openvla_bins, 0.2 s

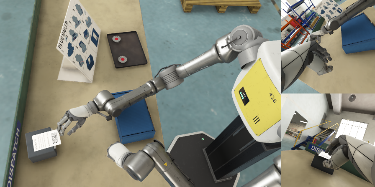R -337 176 1093, -59 79 20, -56 -22 -80, 28, tips 15 29 134, 26 73 135, 7 73 136, -11 44 72. L -88 269 1010, -12 53 84, 67 66 -33, 18, tips 16 -34 134, 25 -67 135, 7 -68 135, -11 -43 72. Base. Camera 1141, 11 -53 -84

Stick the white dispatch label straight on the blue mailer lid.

119 133 132 128 128 128 69 128 128 128 128 128 128 128 128 128 128 128 128 128 128 128 128 128 128 44 128 128 128 128 128 128 128 128 128 128 128 128 128 128 128
